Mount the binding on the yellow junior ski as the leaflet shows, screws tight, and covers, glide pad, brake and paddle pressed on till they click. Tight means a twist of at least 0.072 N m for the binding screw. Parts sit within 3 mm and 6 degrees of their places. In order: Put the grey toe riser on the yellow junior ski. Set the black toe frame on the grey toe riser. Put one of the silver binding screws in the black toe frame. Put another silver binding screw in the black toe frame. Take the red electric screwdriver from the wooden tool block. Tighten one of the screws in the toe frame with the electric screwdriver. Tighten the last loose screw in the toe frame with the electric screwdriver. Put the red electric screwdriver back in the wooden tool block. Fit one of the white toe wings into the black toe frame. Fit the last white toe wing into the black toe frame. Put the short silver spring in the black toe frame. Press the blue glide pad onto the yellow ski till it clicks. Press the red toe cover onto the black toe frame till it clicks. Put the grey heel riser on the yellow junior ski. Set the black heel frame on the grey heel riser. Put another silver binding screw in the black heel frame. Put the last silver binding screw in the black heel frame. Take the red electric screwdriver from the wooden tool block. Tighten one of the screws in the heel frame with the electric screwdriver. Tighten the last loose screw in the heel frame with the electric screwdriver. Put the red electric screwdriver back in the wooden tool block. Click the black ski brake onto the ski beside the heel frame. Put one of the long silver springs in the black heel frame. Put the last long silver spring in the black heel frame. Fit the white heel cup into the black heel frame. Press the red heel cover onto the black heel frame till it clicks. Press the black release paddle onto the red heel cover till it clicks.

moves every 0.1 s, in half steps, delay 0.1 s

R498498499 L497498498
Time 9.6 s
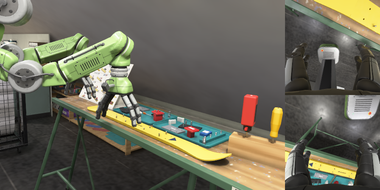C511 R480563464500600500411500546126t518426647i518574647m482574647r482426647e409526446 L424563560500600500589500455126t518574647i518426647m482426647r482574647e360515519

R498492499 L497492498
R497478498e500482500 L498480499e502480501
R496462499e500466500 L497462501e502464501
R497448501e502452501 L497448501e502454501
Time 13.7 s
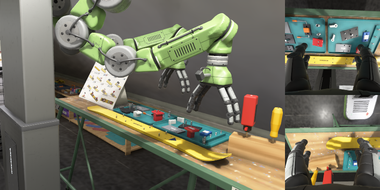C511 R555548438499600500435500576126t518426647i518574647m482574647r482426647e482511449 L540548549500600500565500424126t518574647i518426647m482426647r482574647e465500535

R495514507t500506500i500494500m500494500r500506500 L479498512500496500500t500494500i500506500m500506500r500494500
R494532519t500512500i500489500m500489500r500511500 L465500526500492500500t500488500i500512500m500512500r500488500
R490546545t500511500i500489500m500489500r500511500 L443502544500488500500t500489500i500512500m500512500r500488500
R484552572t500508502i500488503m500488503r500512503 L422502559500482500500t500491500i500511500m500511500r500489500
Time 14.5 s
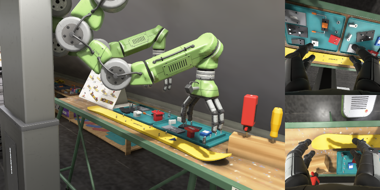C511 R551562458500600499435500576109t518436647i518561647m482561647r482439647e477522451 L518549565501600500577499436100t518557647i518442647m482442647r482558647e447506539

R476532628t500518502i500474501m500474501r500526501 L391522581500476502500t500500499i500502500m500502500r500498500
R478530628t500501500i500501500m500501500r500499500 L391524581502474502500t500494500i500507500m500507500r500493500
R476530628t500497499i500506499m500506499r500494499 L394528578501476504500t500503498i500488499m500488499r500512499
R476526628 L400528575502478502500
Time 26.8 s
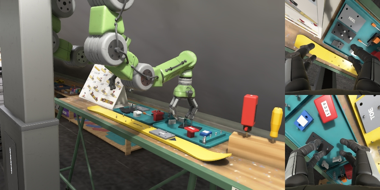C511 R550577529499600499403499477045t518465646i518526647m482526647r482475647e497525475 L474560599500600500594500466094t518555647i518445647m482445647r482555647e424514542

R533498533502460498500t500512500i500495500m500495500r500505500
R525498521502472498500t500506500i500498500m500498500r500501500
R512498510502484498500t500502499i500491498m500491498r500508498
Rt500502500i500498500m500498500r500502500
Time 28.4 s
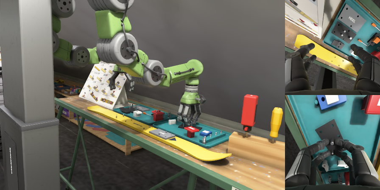C511 R559587537500600500416500446015t518484647i518514646m482514646r482485646e504523482 L474560599500600500594500466094t518555647i518445647m482445647r482555647e423514542

Rt500504499i500498500m500498500r500502500
Rt500506499i500496500m500496500r500505500
Rt500506500
Rt500504500i500496500m500496500r500505500
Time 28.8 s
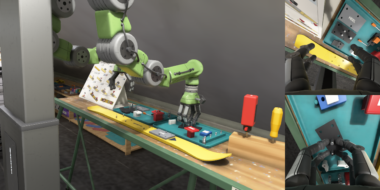C511 R559587537500600500416500446012t518487646i518514646m482514646r482485646e504523482 L474560599500600500594500466094t518555647i518445647m482445647r482555647e423514542

Rt500499500i500496500m500496500r500505500
Ri500496500m500496500r500505500
Ri500501500m500496500r500505500
Ri500499500m500499500r500501500
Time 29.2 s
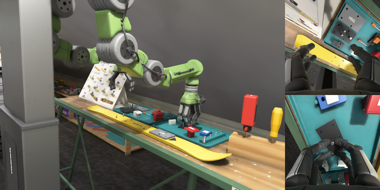C511 R559587537500600500416500446007t518488646i518511647m482510647r482490647e504523482 L474560599500600500594500466094t518555647i518445647m482445647r482555647e423514542

Rt500506498i500492497m500493497r500508496
Rt500511496i500484493m500486493r500516492
Rt500513494i500480490m500481490r500521489
Rm500481490r500519490
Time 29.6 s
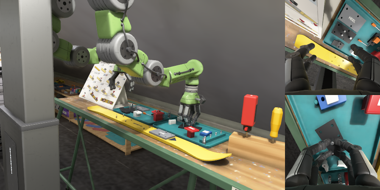C511 R559587537500600500416500446003t518490646i518509646m482509646r482492646e504523482 L474560599500600500594500466094t518555647i518445647m482445647r482555647e423514542

hold
R500492498
R500486498
R498482500
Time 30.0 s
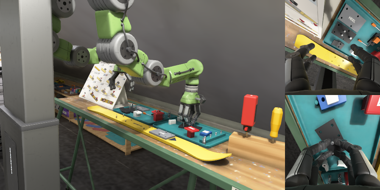C511 R559586537500600500416500446003t518490645i518509646m482509646r482493646e504523482 L474560599500600500594500466094t518555647i518445647m482445647r482555647e423514542

R496484497
R487486492500502500500
R475490481500506500500
R455492469500510500500
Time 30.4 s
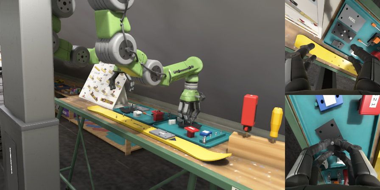C511 R557584536500600500415500447003t518490645i518509646m482509646r482493646e503523481 L474560599500600500594500466094t518555647i518445647m482445647r482555647e423514542

R437494456500514500500
R417492444500520500500
R405490433498524500500
R403488431498524502500
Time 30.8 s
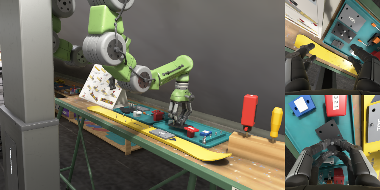C511 R543582527501600501410501457003t518490645i518509646m482509646r482493646e493528472 L474560599500600500594500466094t518555647i518445647m482445647r482555647e423514542

R408488436500522502500
R426488449500518502500
R444488461498514502500
R460488472498510502500
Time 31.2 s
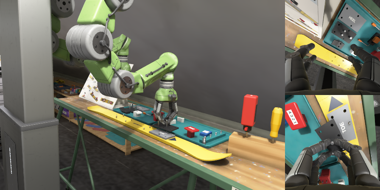C511 R526579515501600501404501471003t518490645i518509646m482509646r482493646e478531457 L473560598500600500594500466094t518555647i518445647m482445647r482555647e424514542

R473488481498506502500
R483492491500504502500
hold
R498500498
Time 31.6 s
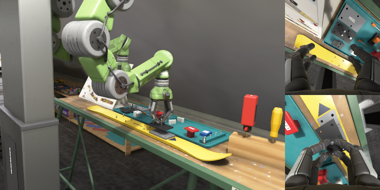C511 R521577512501600501403501475003t518490645i518509646m482509646r482493646e474530452 L474560599500600500594500466094t518555647i518445647m482445647r482555647e424514542

hold
hold
hold
R503500484498502500500
R508504471498504500500
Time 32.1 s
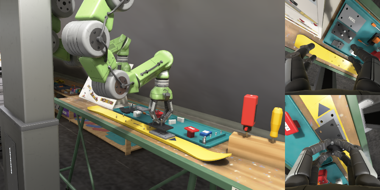C511 R521578511500600500403500475003t518490645i518509646m482509646r482493646e474530452 L474560599500600500594500466094t518555647i518445647m482445647r482555647e424514542

R508510469
R504516476500502500500
R502510488500502500500
R499504494
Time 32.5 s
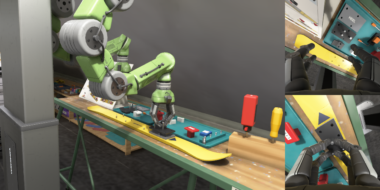C511 R523580506500600500403500477003t518490645i518509646m482509646r482493646e472531450 L474560598500600500594500466094t518555647i518445647m482445647r482555647e424514542

hold
Rr500517491
hold
R500500500
R500504500
R500506500
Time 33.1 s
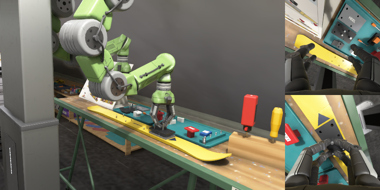C511 R523580506500600499403500478003t518490645i518509646m482509646r482493646e472531450 L474560599500600500594500466094t518555647i518445647m482445647r482555647e424514542

R498508498
R498508498
R498508498500500502500
hold
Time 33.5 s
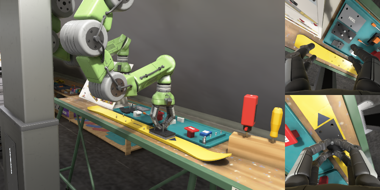C511 R523582506500600499403500478003t518490645i518509646m482509646r482493646e472531449 L474560599500600500594500466094t518555647i518445647m482445647r482555647e424514542

R498502500500500500500
R498500500
hold
Rt500509496i500486494m500486494r500513494
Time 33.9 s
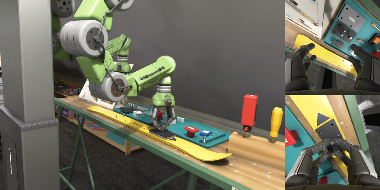C511 R523583506500600499403499478004t518490646i518509646m482509646r482492646e472532450 L474560599500600500594500466094t518555647i518445647m482445647r482555647e424514542

Rt500503499i500495498m500495498r500505498
R498498498t500499500i500501500m500501500r500499500
Rt500499500i500501500m500501500r500499500
R498496498t500498500i500502500m500502500r500499500
Rt500498500i500502500m500502500r500498500
R500494500t500497500i500503500m500503500r500497500
R500480500t500498500e502486502 Le500502500
R498466500i500503500m500503500r500495500
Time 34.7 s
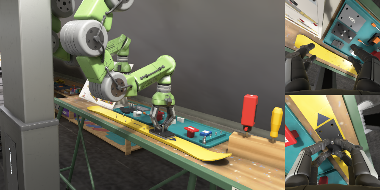C511 R523582506500600499403499478010t518487646i518512646m482512646r482489646e472531450 L474560599500600500594500466094t518555647i518445647m482445647r482555647e424514542

R498462498t500499500i500503500m500503500
R498466498
R500478498t500498500r500498500
hold
